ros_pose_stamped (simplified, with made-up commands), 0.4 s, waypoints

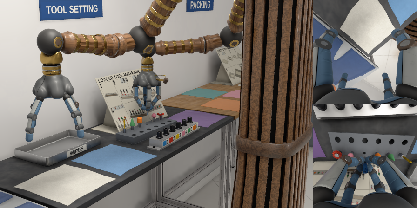R 574 -160 126, 0 0 -100, 73 69 0, 9, tips 0 -14 178, 14 0 179, 0 14 179, -14 1 179. L 439 569 231, 0 0 -100, 0 -100 0, 195, tips 0 110 179, 110 0 179, 0 -110 179, -110 0 179. Base. Camera -584 1523 648, 53 -81 -24, -84 -55 0
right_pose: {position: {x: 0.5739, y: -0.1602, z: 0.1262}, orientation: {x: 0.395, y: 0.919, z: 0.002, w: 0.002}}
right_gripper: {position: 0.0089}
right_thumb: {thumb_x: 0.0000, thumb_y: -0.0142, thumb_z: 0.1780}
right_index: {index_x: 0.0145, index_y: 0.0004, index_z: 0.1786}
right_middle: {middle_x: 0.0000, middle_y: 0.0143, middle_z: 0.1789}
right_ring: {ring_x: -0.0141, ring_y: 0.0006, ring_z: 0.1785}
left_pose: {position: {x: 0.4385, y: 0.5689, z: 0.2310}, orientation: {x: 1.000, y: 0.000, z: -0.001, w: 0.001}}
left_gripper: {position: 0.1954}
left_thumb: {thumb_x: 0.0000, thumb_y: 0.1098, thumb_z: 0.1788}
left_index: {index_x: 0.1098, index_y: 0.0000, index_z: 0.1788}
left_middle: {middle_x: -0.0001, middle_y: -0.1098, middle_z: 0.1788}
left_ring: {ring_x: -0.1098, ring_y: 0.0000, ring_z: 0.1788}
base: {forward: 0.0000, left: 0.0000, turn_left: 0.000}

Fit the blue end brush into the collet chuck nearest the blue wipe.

right_pose: {position: {x: 0.5408, y: -0.1458, z: 0.1373}, orientation: {x: 0.395, y: 0.919, z: 0.001, w: 0.001}}
right_gripper: {position: 0.0000}
right_thumb: {thumb_x: 0.0000, thumb_y: 0.0110, thumb_z: 0.1608}
right_index: {index_x: -0.0222, index_y: 0.0002, index_z: 0.1507}
right_middle: {middle_x: -0.0001, middle_y: -0.0226, middle_z: 0.1507}
right_ring: {ring_x: 0.0217, ring_y: 0.0003, ring_z: 0.1508}
left_pose: {position: {x: 0.4382, y: 0.5683, z: 0.2315}, orientation: {x: 1.000, y: 0.000, z: -0.001, w: 0.000}}
base: {forward: 0.0000, left: 0.0000, turn_left: 0.001}
